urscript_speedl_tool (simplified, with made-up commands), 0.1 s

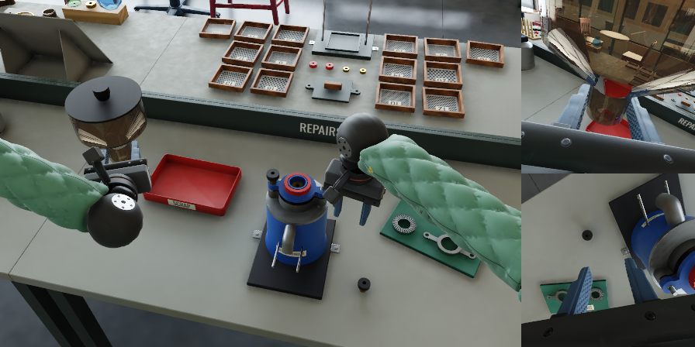R 156 779 626, 0 100 0, -90 0 45, 44. L -299 645 692, -19 16 97, 98 0 20, 47. Base. Camera 1016, -3 72 69, 100 4 0

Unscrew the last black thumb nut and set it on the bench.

right: speedl(in_tool([0.006, 0.180, -0.125, -0.01, 0.00, 1.47]), a=5)
right: rq_move(153)
left: speedl(in_tool([0.000, 0.000, 0.000, 0.00, 0.00, 0.00]), a=5)
left: rq_move(168)
set_base([0.000, 0.000, 0.00])
